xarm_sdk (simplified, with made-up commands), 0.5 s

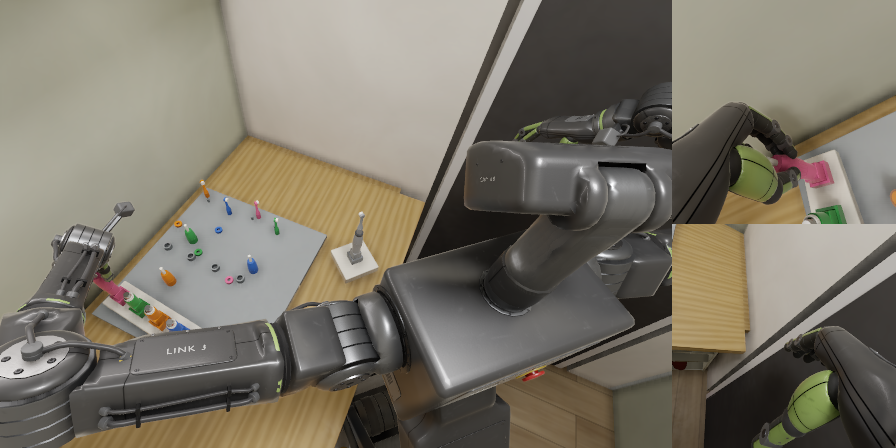R 284 -317 350, 0 0 -100, 96 29 0, 96, tips 15 -12 123, 21 106 124, 4 106 125, -13 107 122, -28 104 102. L 392 640 155, -1 0 -100, -58 -82 1, 11, tips 17 -33 124, 23 -55 124, 6 -63 125, -10 -40 61, -21 -40 55. Base. Camera -83 285 848, 54 -22 -81, -31 -95 5
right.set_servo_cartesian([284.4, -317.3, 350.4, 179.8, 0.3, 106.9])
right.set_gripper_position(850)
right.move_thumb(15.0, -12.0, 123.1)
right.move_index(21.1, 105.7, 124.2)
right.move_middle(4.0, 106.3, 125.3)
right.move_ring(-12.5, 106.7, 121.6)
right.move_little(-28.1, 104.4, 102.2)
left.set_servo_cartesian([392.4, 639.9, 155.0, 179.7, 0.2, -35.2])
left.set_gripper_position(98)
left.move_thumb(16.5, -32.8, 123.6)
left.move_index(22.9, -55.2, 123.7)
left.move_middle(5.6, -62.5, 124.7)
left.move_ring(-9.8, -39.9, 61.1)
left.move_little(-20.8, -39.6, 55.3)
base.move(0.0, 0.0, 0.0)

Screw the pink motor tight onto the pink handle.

right.set_servo_cartesian([284.6, -317.5, 350.3, 179.8, 0.3, 106.9])
left.set_servo_cartesian([390.3, 641.3, 154.5, 179.9, 0.2, -70.4])
left.set_gripper_position(0)
left.move_thumb(16.5, -52.8, 116.5)
left.move_index(21.3, -48.3, 121.2)
left.move_middle(5.7, -49.9, 119.1)
left.move_ring(-9.8, -40.8, 57.4)
left.move_little(-21.2, -40.7, 51.4)
